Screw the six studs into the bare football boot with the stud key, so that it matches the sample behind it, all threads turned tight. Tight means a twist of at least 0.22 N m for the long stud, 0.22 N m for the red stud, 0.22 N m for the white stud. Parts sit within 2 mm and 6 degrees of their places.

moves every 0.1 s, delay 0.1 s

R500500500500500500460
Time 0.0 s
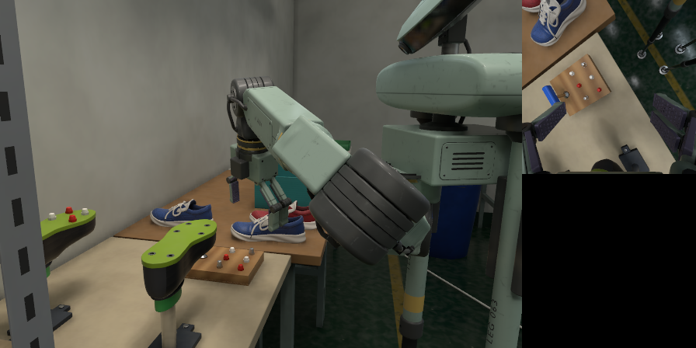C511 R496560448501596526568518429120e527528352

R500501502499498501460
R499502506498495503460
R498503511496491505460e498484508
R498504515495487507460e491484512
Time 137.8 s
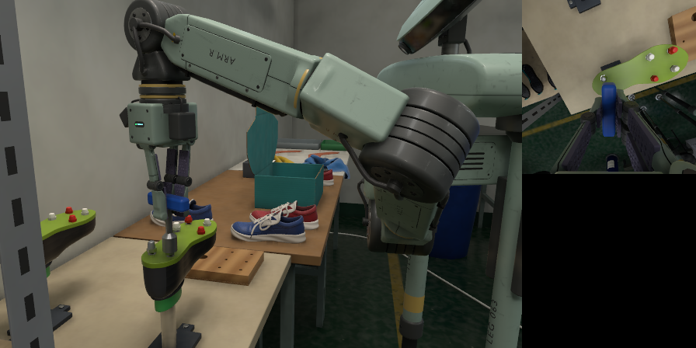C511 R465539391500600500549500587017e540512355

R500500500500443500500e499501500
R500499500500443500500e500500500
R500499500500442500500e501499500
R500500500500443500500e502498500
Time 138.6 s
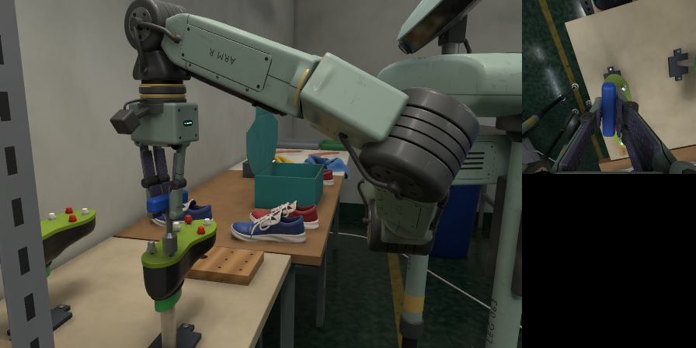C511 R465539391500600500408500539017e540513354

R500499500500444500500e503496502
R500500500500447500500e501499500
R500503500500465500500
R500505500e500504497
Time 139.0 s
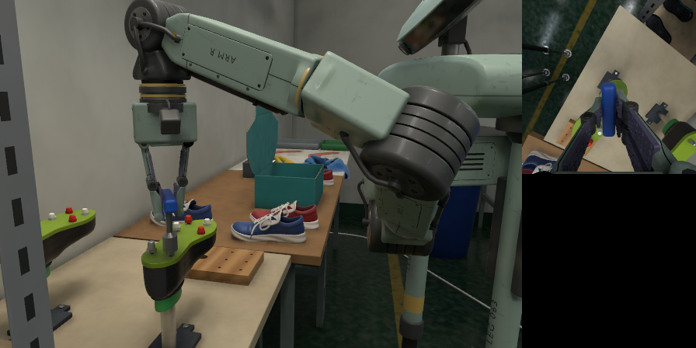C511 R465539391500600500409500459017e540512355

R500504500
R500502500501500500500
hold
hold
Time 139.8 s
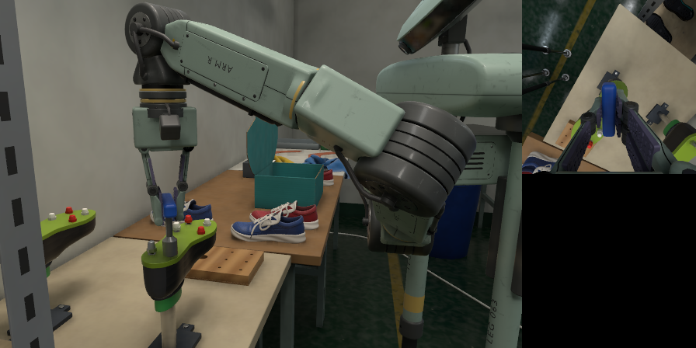C511 R465541391500600500402500478017e538517353

R500500500500556500500e498503499
R500500500500555500500e502498500
R500500500500556500500e500501500
R500500500500557500500e500501500
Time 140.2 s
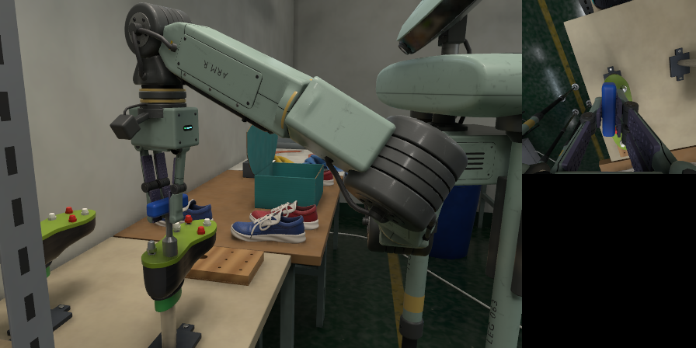C511 R465541391500600500418500558017e536519352

R500500500500556500500e502498500
R500500500500557500500e500501499
R500500500500557500500e500500500
R500500500500557500500e501498501
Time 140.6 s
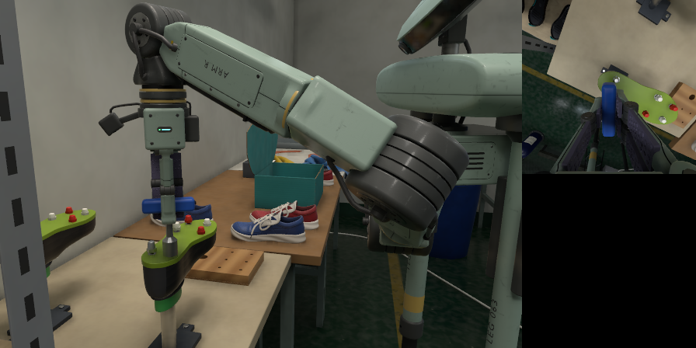C511 R465541391500600500487500599017e536519352

R500500500500555500500e499501500
R500500500500557500500e500500500
R500500500500556500500e501499500
R500500500500556500500e499502499
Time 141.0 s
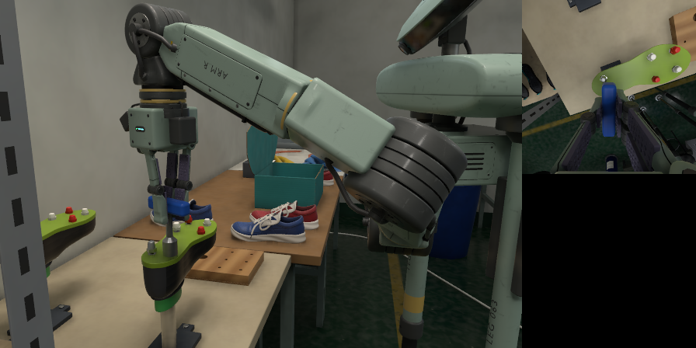C511 R465541391500600500565500576017e536519352

R500500500500557500500e500500500
R500500500500558500500e502497501
R500500500500557500500e500501500
R500500500500553500500e500500500
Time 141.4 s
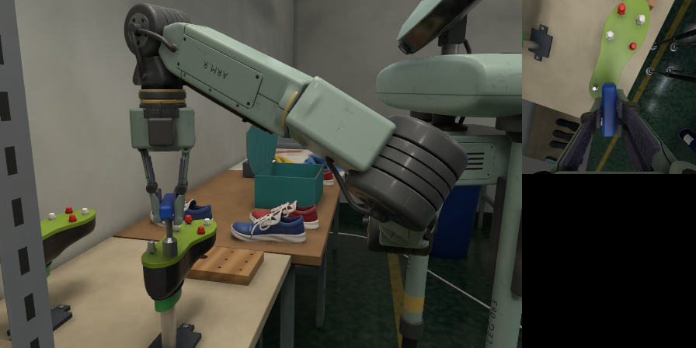C511 R465541391500600500600500503017e537519352

R500500500500540500500e500499500
R500500500500524500500
R500497500500506500500
R500495500500491500500
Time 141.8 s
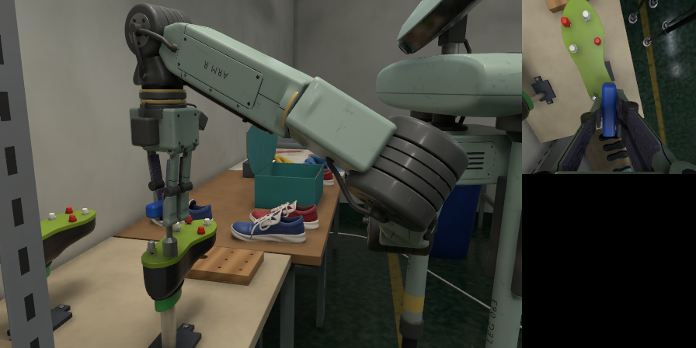C511 R465541391500600500585500447017e536520352

R500495501500471501500
R500498500500453500500
R500499500500445500500e510485506
R500500500500443500500e505494503
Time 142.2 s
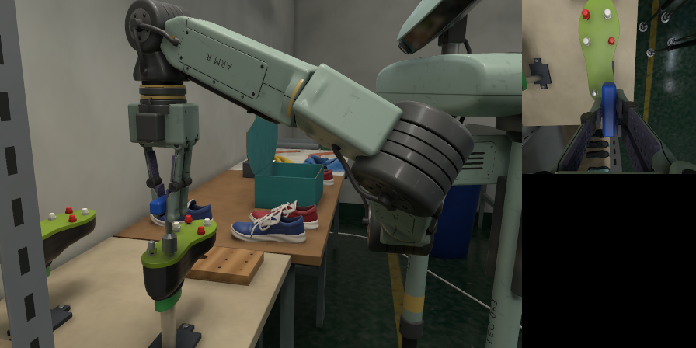C511 R465539391500600500598500482017e539515354

R500500500500443501500e500502499
R500499500500443500500e501499500
R500499500501442500500e501497501
R500499500500443500500e500500500
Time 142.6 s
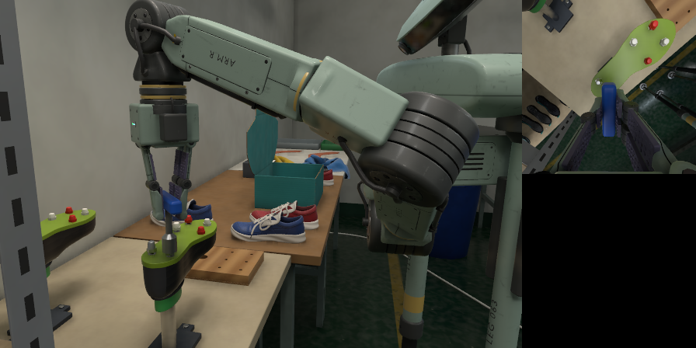C511 R465539391500600500579500561017e540513354

R500500499500444500500e498503499
R500500500500443500500e501498501
R500500500500443500500e501498501
R501499500500444500500e500500500
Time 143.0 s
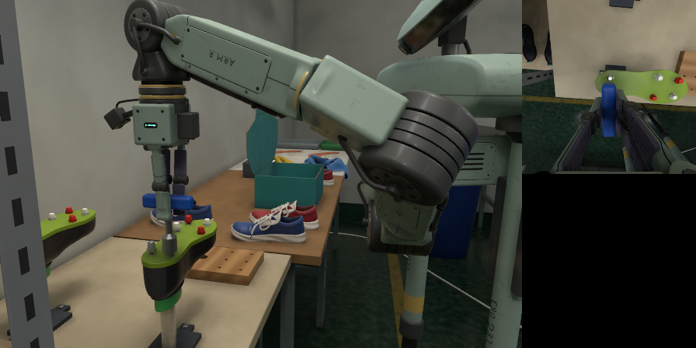C511 R465539391500600500507500600017e540513354

R500500500500443500500e500501499
R500500500500442500500e500500500
R500500500500443500500e498503499
R500500500500444500500e498504499
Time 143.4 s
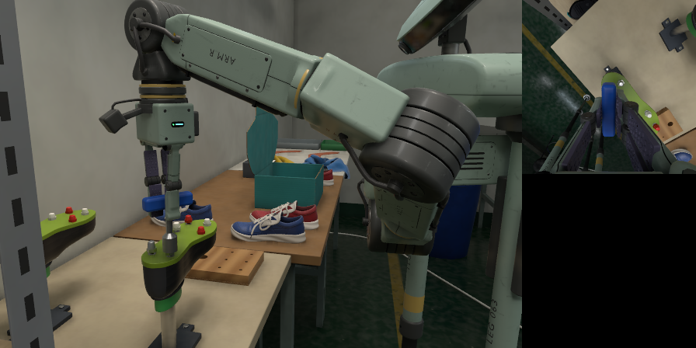C511 R465539391500600500431500572017e540513354

R500499500500444500500e501498501
R500499501500442500500e501498501
R500499500500442500500e503498500
R500501500501447500500e502499500
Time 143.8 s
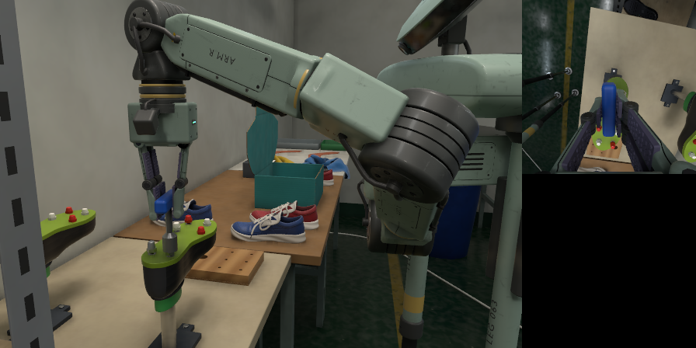C511 R465539391500600500400500497017e540513355

R500503500500467500500
R500505500500487500500
R500504500
hold
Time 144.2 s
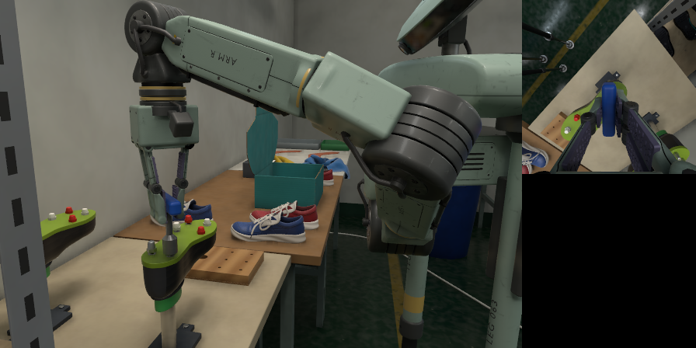C511 R465540391500600500414500449017e541512355

R500500500500500500500
hold
R500500500500503500500
R500500500500523500500
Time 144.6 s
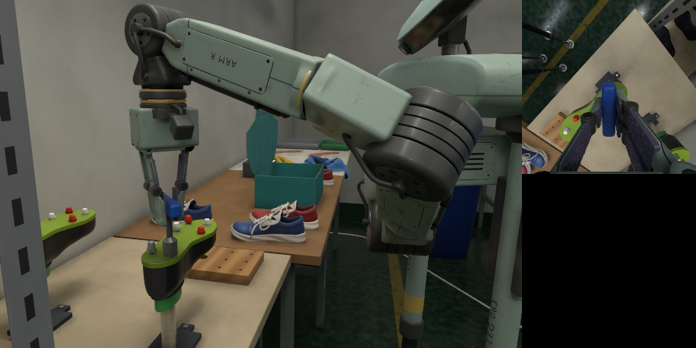C511 R465541391500600500414500449017e541512355

R500500500500544500500e486521492
R500500500500554500500
R500500500500555500500e492512496
R500500500500556500500e501499500
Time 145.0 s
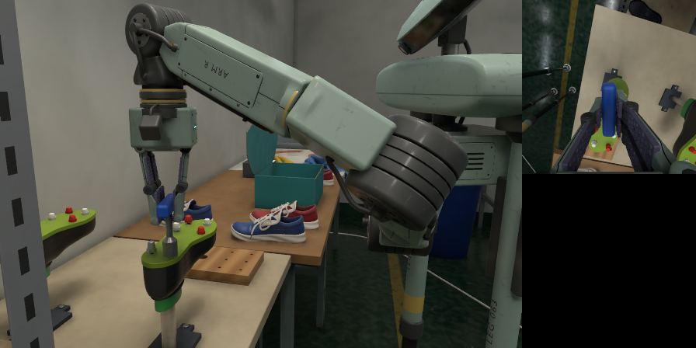C511 R465541391500600500401500510017e537519352

R500500500500556500500e501500500
R500500500500557500500e499501500
R500500500500556500500e501498501
R500500500500556500500e500500500
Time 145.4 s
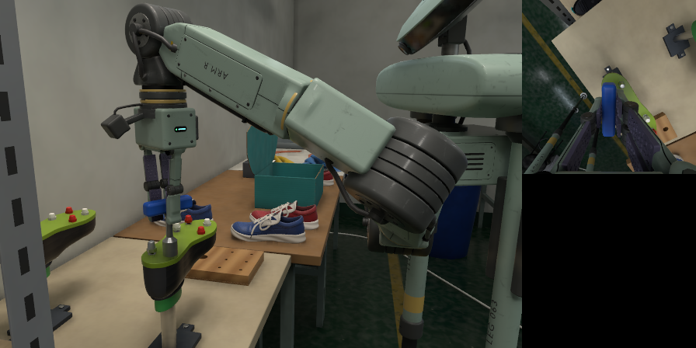C511 R465541391500600500440500580017e536520352

R500500500500556500500e499501500
R500500500500557500500e501498500
R500500500500557500500e500500500
R500500500500557500500e500502499
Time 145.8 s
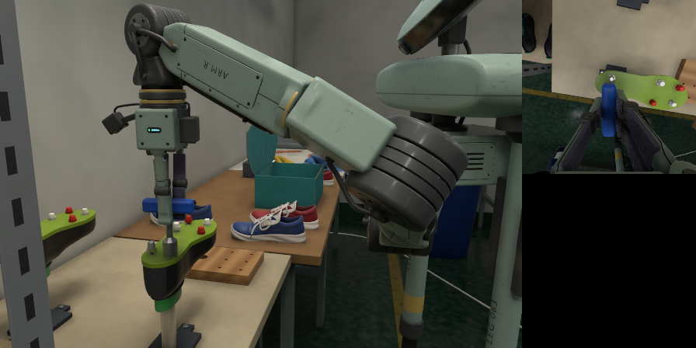C511 R465541391500600500518500598017e536519352

R500500500500557500500e499501500
R500500500500557500500e500500500
R500500500500557500500e500500500
R500500500500556500500e500500500
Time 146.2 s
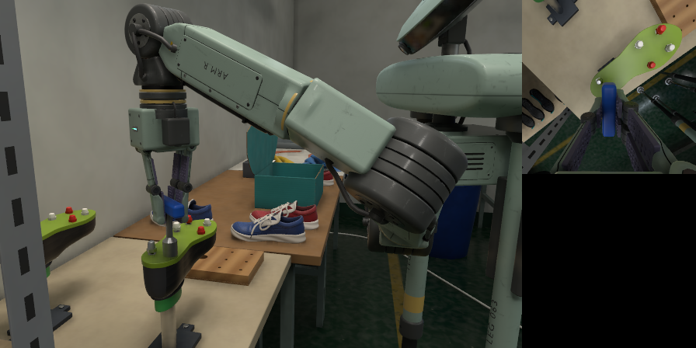C511 R465541391500600500585500552017e536520352

R500500500500556500500e500500500
R500500500500558500500e501499500
R500501500500555500500e500500500
R500500500500541500500e502497501
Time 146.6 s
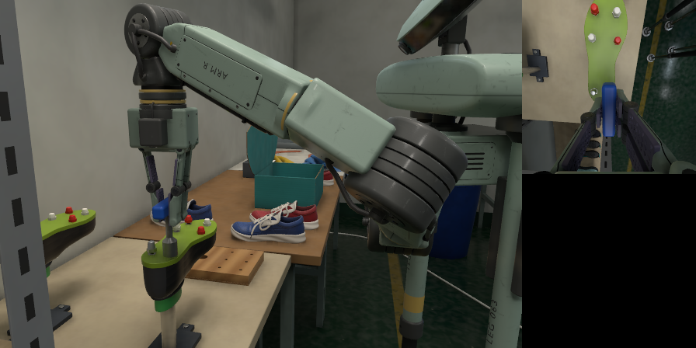C511 R465541391500600500596500473017e536520352

R500500500500524500500
R500497501500506500500
R500494501500491501500
R500495500500470500500
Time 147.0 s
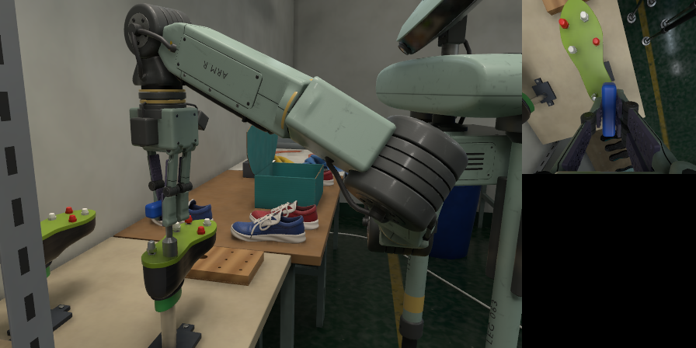C511 R465540391500600500586500448017e536519352

R500498500500453500500
R500499500500445500500e511484506
R500499500500443501500e506493502
R500500500500443501500e500501499
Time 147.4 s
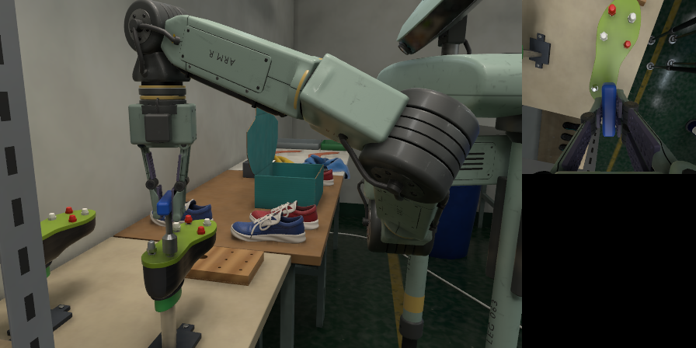C511 R465539392500600500599500514017e540513354

R500500500500444500500e498504498
R500500500501443500500e499502500
R500499500501443500500e500500500
R500499500500443500500e498502499
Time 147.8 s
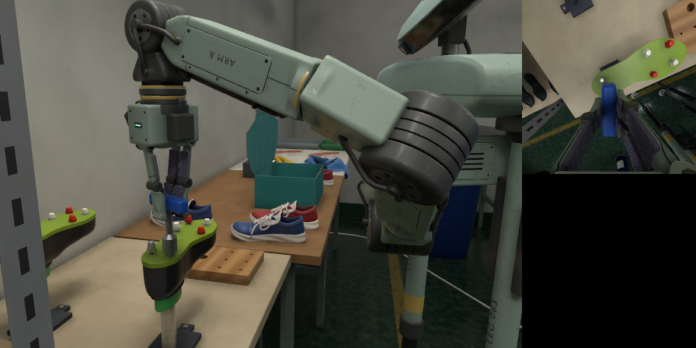C511 R465540391500600500557500582017e540513354

R500500500500443500500e500498501
R500501500500444500500e502497501
R501499500500443500500e500500500
R500499500500444500500e498503499
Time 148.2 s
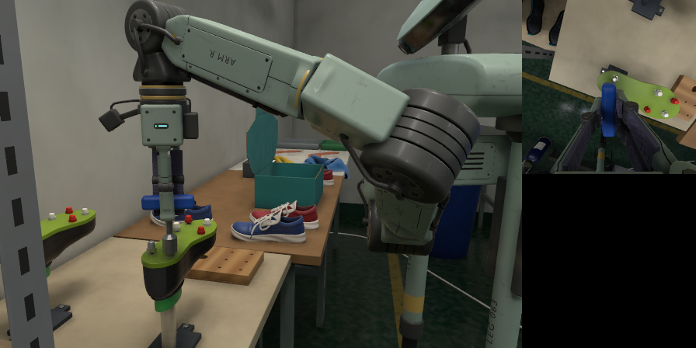C511 R465539391500600500477500597017e540513354

R500500500500443500500e501499501
R500500500500443500500e501498501
R500499500500442500500e500500500
R500500500501443500500e501501499
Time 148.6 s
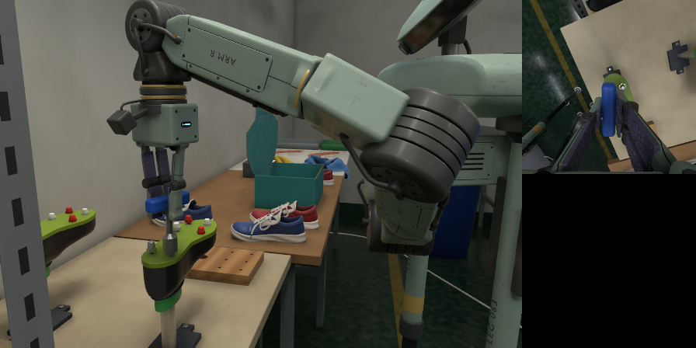C511 R465539391500600500412500548017e540513354

R500500500501443500500e500500500
R500500500500443500500e500500500
R500500500500447500500e499501500
R500503500500466500500
